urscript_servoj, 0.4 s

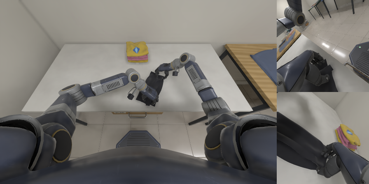R joints 39 51 -59 66 71 -72 -52, 577 -182 833, 0 0 -100, 47 88 0, 42, tips 15 18 124, 21 75 125, 4 75 125, -12 77 122, -27 78 109. L joints 19 56 -86 87 83 -65 -50, 360 -73 832, 0 0 -100, 35 94 -1, 42, tips 15 -18 125, 21 -75 125, 4 -75 125, -13 -76 122, -27 -78 109. Torso joints 571. Base. Head 0 60. Camera 101 -1 1415, 50 0 -87, 0 -100 0
servoj([0.6804, 0.8940, -1.0335, 1.1437, 1.2306, -1.2511, -0.9107]) # right
rq_move(143) # right
set_thumb([0.015, 0.018, 0.124]) # right
set_index([0.021, 0.075, 0.125]) # right
set_middle([0.004, 0.075, 0.125]) # right
set_ring([-0.012, 0.077, 0.122]) # right
set_little([-0.027, 0.078, 0.109]) # right
servoj([0.3389, 0.9706, -1.5089, 1.5232, 1.4494, -1.1418, -0.8703]) # left
rq_move(143) # left
set_thumb([0.015, -0.018, 0.125]) # left
set_index([0.021, -0.075, 0.125]) # left
set_middle([0.004, -0.075, 0.125]) # left
set_ring([-0.013, -0.076, 0.122]) # left
set_little([-0.027, -0.078, 0.109]) # left
set_torso([0.571])
set_base([0.000, 0.000, 0.0000])
set_head([-0.0015, 1.0483])

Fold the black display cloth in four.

servoj([0.6821, 0.8881, -1.0353, 1.1446, 1.2276, -1.2478, -0.9128]) # right
set_little([-0.027, 0.079, 0.109]) # right
servoj([0.3418, 0.9649, -1.5085, 1.5136, 1.4579, -1.1441, -0.8963]) # left
rq_move(142) # left
set_index([0.021, -0.075, 0.126]) # left
set_little([-0.027, -0.079, 0.109]) # left
set_head([-0.0003, 1.0463])
